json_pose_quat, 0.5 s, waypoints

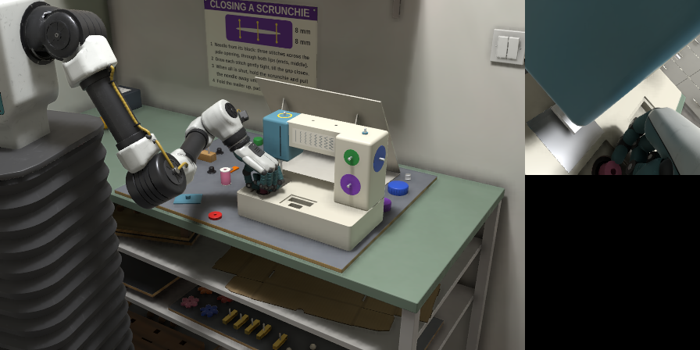R 298 -472 878, -2 1 -100, 0 -100 -1, 8, tips 17 30 106, 18 62 108, 6 44 71, -10 40 64, -22 40 57. Base. Camera -993 -963 1570, 85 32 -42, 35 -94 -2
{"arm": {"position": [0.298, -0.472, 0.878], "rotation": [0.003, -1.000, 0.001, 0.008], "gripper": 0.008, "thumb": [0.017, 0.030, 0.106], "index": [0.018, 0.062, 0.108], "middle": [0.006, 0.044, 0.071], "ring": [-0.010, 0.040, 0.064], "little": [-0.022, 0.040, 0.057]}, "base": [0.000, 0.000, 0.000]}

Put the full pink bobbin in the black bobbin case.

{"arm": {"position": [0.298, -0.472, 0.876], "rotation": [0.005, -1.000, 0.001, 0.003], "gripper": 0.018, "thumb": [0.017, 0.023, 0.108], "index": [0.017, 0.070, 0.108], "middle": [0.006, 0.044, 0.073], "ring": [-0.010, 0.040, 0.065], "little": [-0.022, 0.040, 0.058]}, "base": [0.000, -0.001, 0.000]}
